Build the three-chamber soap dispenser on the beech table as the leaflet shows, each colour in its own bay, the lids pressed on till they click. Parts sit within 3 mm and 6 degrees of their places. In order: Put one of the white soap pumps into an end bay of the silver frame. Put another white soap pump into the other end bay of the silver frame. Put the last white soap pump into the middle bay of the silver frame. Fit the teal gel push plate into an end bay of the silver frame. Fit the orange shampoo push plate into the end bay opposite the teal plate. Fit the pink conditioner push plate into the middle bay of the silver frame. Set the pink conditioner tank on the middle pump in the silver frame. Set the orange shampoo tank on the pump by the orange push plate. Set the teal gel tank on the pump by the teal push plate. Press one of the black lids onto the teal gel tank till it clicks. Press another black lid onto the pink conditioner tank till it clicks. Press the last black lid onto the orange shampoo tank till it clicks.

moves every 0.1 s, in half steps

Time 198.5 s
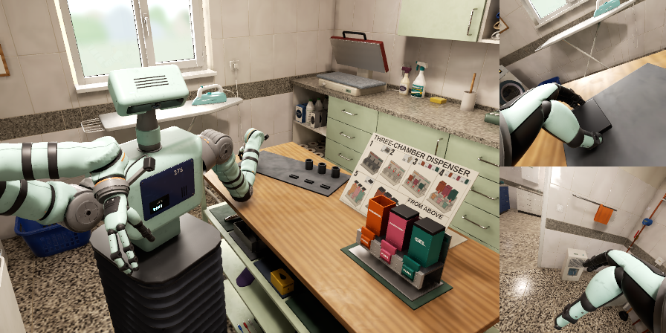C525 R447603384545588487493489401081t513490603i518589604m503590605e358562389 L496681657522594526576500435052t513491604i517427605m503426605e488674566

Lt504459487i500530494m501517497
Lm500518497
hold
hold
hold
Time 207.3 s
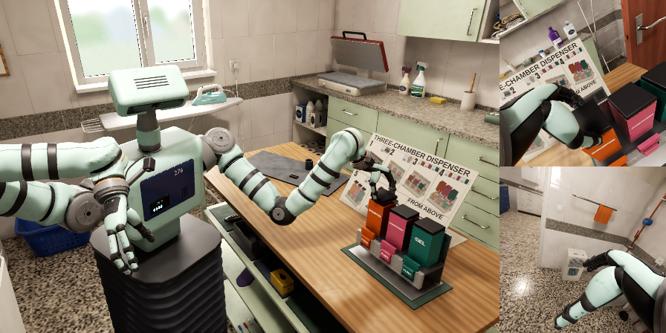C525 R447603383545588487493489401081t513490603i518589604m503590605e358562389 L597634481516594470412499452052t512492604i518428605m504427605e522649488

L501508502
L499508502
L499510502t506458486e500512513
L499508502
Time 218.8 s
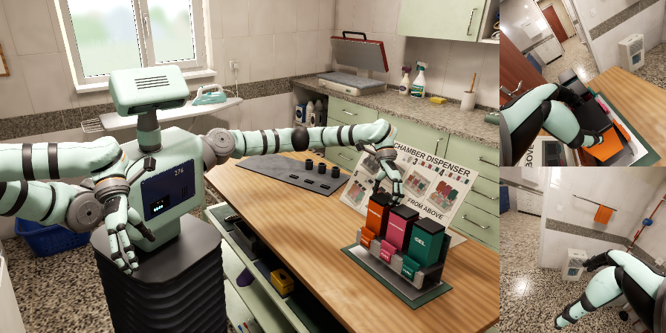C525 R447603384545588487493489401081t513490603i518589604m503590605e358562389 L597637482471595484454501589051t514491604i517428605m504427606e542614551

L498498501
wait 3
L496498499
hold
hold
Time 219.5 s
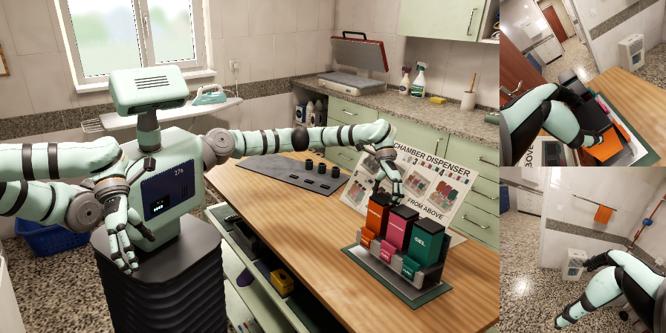C525 R447603384545588487493489401081t513490603i518589604m503590605e358562389 L597637482471595484454501589051t514491604i517428605m504427605e542614551

Lt502467493i500522497m500512498
Lt501488499i500508500m500504500
Lt500501500i500499500m500499500
Li500498500
Lt500501500i500498500m500498500
L498498501t500501500i500498500m500498500
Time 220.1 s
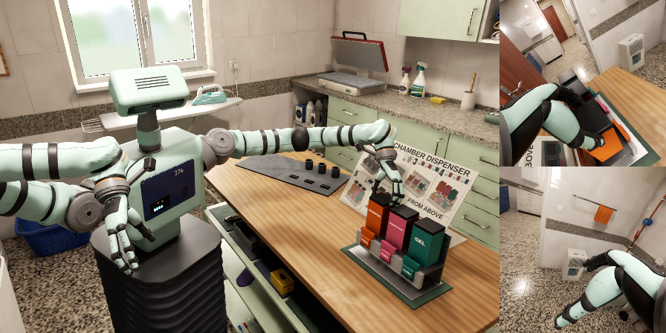C525 R447603384545588487493489401081t513490603i518589604m503590605e358562389 L597637482471595484454501589057t514495604i518425605m503425606e542614551

Lt500505499i500495500m500494500
Lt500508499i500493500m500493500
Lt499505500i500496500m500496500
Lt499501501i500501500
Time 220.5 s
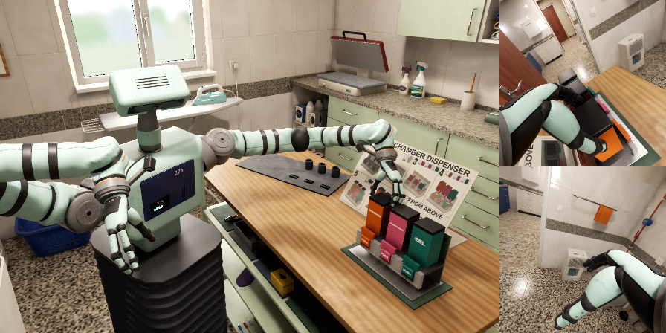C525 R447603384545588487493489401081t513490603i518589604m503590605e358562389 L597637482471595484454501589069t514501604i518419605m503420606e542614550

Li500503500
Lt500498500i500503500m500499499
Lm500498499
Lt500499500
hold
hold
Lm500498500
hold
L498496499m500497500
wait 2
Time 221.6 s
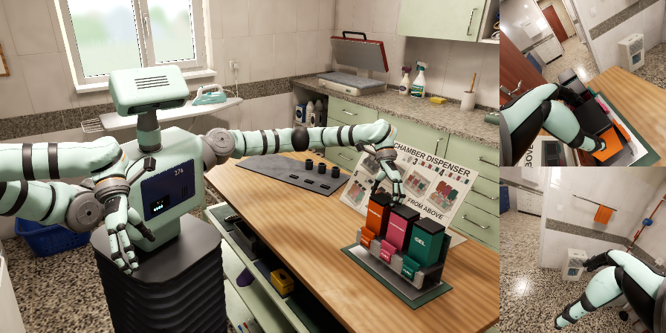C525 R447603384545588487493489401081t513490603i518589604m503590605e358562389 L597637482471595484454501589065t513499605i518422605m503419605e542614550

L498464499t500507500i500494500m500490500
L496432499t500512499i500491500m500486500
L488420502i500492500m500492500
L478418509i500494499m500499500
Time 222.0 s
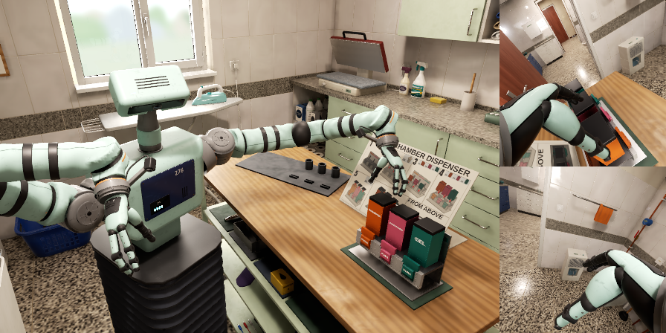C525 R447603383545588487493489401081t513490603i518589604m503590605e358562389 L596624482471595484454501589081t513509604i518413605m503408605e543608549

L453422518m500503500
L431432527
L430450525
L444464521
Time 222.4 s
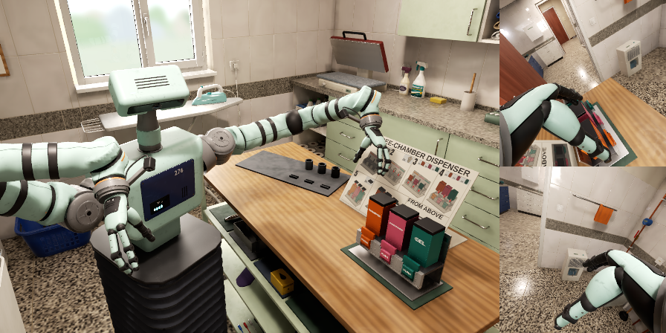C525 R447603384545588487493489401081t513490603i518589604m503590605e358562389 L583611487472595484453501588081t513510603i518411604m503410605e538601560

L468480512
hold
hold
hold
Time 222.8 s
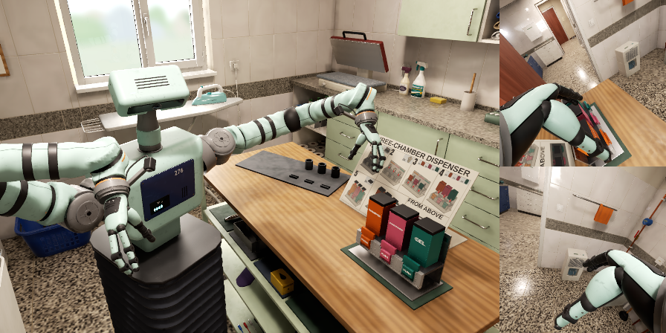C525 R447603383545588487493489401081t513490603i518589604m503590605e358562389 L581610488471595484454501589081t513510603i518411604m503410605e536599563

L496496501
hold
hold
L495496504
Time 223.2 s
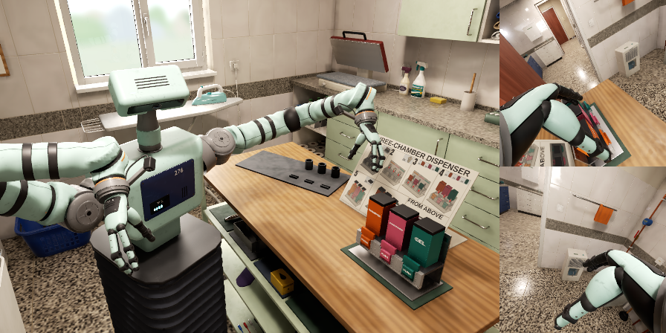C525 R447603384545588487493489401081t513490603i518589604m503590605e358562389 L580610488471595484454501589081t513510603i518411604m503410605e536599563

hold
L498496501
hold
hold
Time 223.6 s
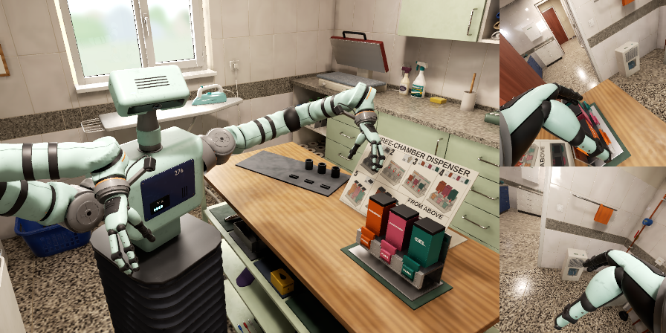C525 R447603384545588487493489401081t513490603i518589604m503590605e358562389 L580610488471594484454501589081t513510603i518411604m503410605e536599563

hold
hold
hold
hold
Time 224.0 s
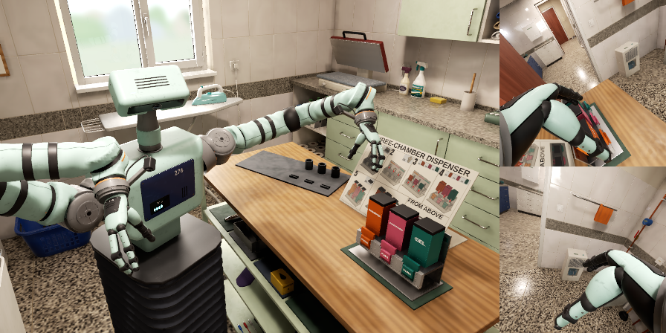C525 R447603384545588487493489401081t513490603i518589604m503590605e358562389 L580610488471595484454501589081t513510603i518411604m503410605e536599563

hold
hold
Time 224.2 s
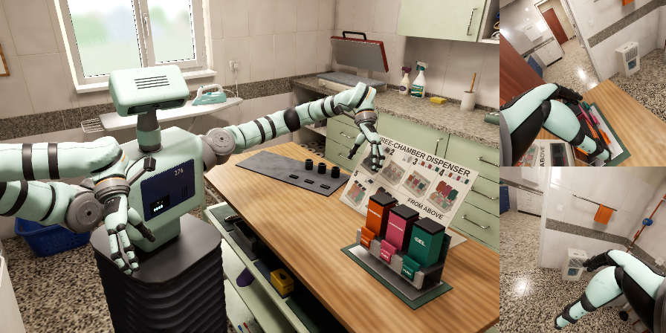C525 R447603384545588487493489401081t513490603i518589604m503590605e358562389 L580610488471595484454501589081t513510603i518411604m503410605e536599563

hold
hold
hold
hold
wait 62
done
